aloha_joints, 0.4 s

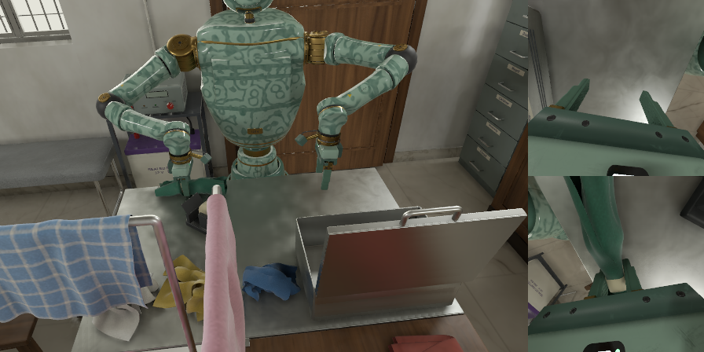R joints 66 53 -77 116 99 -104 5, 416 -232 20, 0 0 -100, 100 0 0, 25. L joints 108 47 -113 110 109 -77 -5, 483 206 98, 9 -8 -99, -100 0 -9, 90. Torso joints 291. Base. Camera 1381 25 769, -81 0 -59, 3 100 -3
[1.882, 0.821, -1.976, 1.921, 1.904, -1.348, -0.095, 0.82, 1.151, 0.919, -1.346, 2.029, 1.725, -1.820, 0.086, 0.23, 0.291, 0.000, 0.000, 0.000]

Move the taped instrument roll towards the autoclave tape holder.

[1.882, 0.821, -1.976, 1.921, 1.904, -1.348, -0.095, 0.82, 1.147, 0.921, -1.347, 2.035, 1.711, -1.816, 0.090, 0.38, 0.291, 0.000, 0.000, 0.000]
